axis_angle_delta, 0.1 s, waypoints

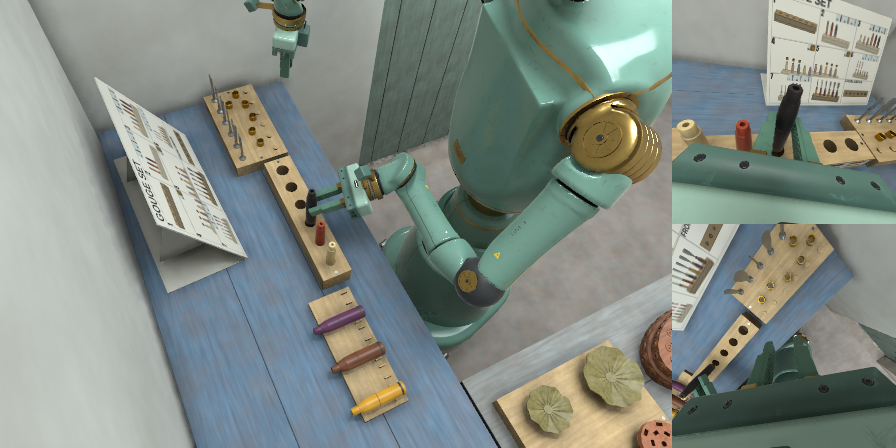R 498 -263 1016, 6 -2 -100, -34 -94 -1, 26. L 487 40 891, 93 -2 -36, -2 -100 0, 22. Base. Camera 621 643 1814, -16 -50 -85, -98 21 6

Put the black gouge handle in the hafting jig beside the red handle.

right position: 0.0 0.0 0.0; rotation: 0.18 -0.05 -0.98 0.2
left position: 0.0 -0.4 -0.6; rotation: -0.80 0.51 -0.31 0.6; gripper: 0.0
